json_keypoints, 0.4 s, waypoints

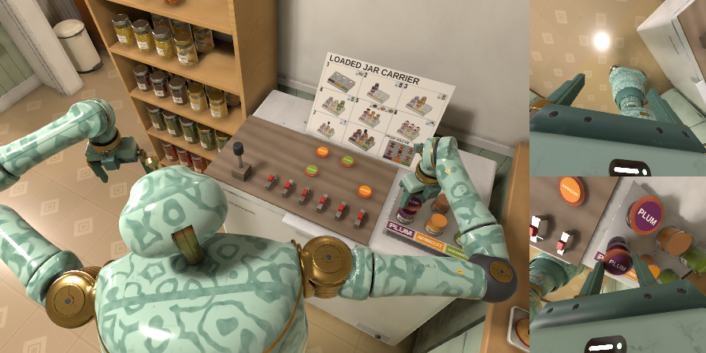R 314 -561 125, 0 0 -100, 17 -98 0, 50. L 420 218 248, 0 0 -100, 0 -100 0, 110. Base. Camera -171 -121 968, 60 -3 -80, -10 -99 -4
{"right": {"points": [313.7, -560.8, 245.4, 307.6, -525.9, 125.4, 319.9, -595.3, 125.3]}, "left": {"points": [419.8, 218.1, 368.5, 419.7, 153.1, 248.5, 419.6, 283.1, 248.5]}, "base": [0.0, 0.0, 0.000]}

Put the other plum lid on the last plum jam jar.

{"right": {"points": [314.1, -560.8, 237.4, 308.8, -531.8, 117.4, 318.8, -589.4, 117.3]}, "left": {"points": [419.7, 218.2, 368.2, 419.7, 153.2, 248.2, 419.5, 283.2, 248.2]}, "base": [-0.4, -0.1, 0.000]}
